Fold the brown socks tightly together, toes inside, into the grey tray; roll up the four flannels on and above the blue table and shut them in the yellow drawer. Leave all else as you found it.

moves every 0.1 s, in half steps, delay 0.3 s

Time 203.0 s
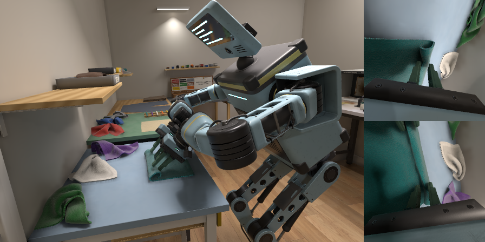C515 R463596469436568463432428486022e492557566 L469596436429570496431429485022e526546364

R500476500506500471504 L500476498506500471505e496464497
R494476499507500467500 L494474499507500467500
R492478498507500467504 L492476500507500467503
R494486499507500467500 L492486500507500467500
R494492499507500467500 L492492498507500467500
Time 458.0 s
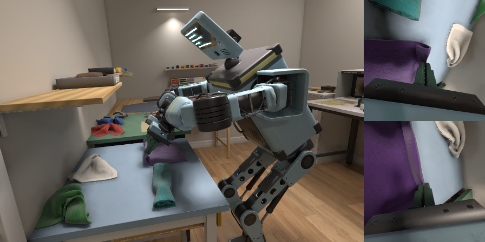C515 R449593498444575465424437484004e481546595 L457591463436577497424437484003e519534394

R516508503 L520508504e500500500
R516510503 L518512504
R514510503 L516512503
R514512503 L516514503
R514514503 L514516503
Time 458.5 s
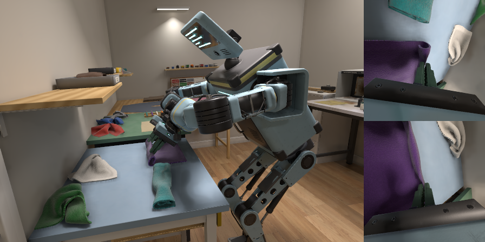C515 R453594499442574465426435485004e482547596 L462593464434575497426435484003e519535393

R512514502 L513518505
R508512502500500498500 L510516502500500498500
R506508501 L506512501
R502504500 L502506500
hold
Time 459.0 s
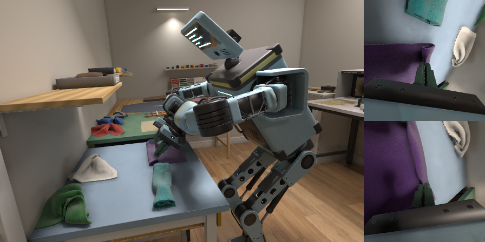C515 R457597500442574465426435485004e483550597 L466597465434575497426435484003e519538393

hold
hold
L500500500500500498500
L500500500500500498510
L500500498500500498506
L500498498501500496505
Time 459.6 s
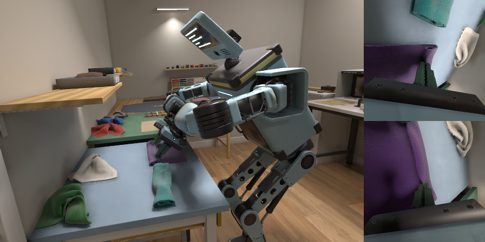C515 R458598500443574465425436485004e483550597 L466598465435576497425436484004e519539394

L500498500501500496500
L502500500501500494504
L504500501503500484500
L506500501506500473504
L506502501506500469500
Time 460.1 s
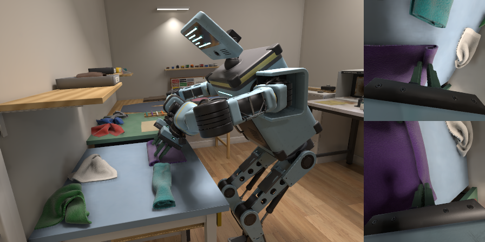C515 R458598500443574465425436485004e483550597 L467598465438578497423438484015e519538393

L508502502506500469500e498484500
L508504502506500469500e495486505
L508500502508500469504e494488507
L505494503508502471500e494490507
L506488501506502473500
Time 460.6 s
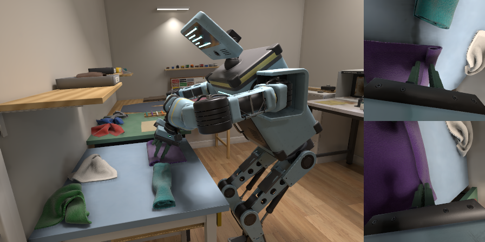C515 R458598500443574465425436485004e483550597 L468598465457590501411458481023e519535393

L502482500505500476500
L498476500504500480500
L492484498505500476500
L486494497506500473500
L484500497505500475500
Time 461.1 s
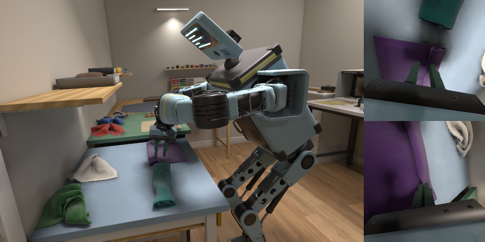C515 R458598500443574465425436485004e483551597 L469596466482598507403484480027e517533395

L480500496504500478500
L478502496504500480500
L476502495503500484500
L480500496502500488500
L486498497502500492500
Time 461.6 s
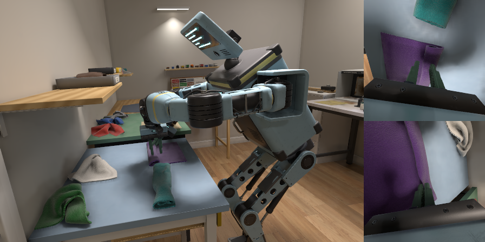C515 R458598500443574465425436485004e483551597 L465594465507599512402509480027e513534402

L494500499501500496500
hold
hold
hold
R500500500500500498508
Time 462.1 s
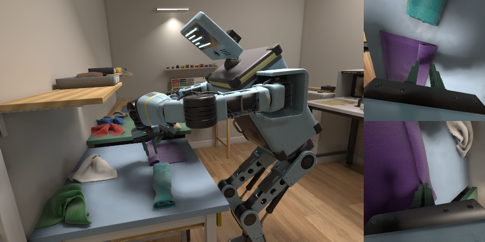C515 R458598500443574465425436485004e483551597 L462594464515598514404518480027e511535405

R500500500500500498510 L498498498
R500498500500500498505 L498498498498500500500
R500498500501500496500
R500498500501500496503
R502500500503500495509 L498500500
R504502501505500485500
